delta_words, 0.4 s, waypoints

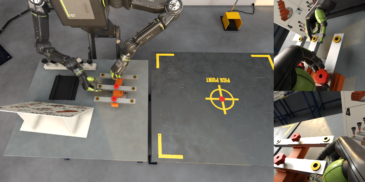R -256 884 479, 84 54 -6, -7 1 -100, 13, tips 16 26 124, 17 65 125, 6 45 63, -10 43 56, -22 42 51. L -140 859 554, 0 100 -1, 77 0 63, 30, tips 15 -24 124, 23 -69 125, 6 -69 125, -10 -41 66, -21 -39 59. Base. Camera 965, -2 89 45, 100 3 0

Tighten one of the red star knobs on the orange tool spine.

R right 0 tipaway 0 close 13t504534486i505467484m500500500r501500500l501499501 L left 1 cw 15 close 5t500497500i500504499m500503500r500500499l500500499 B500500500
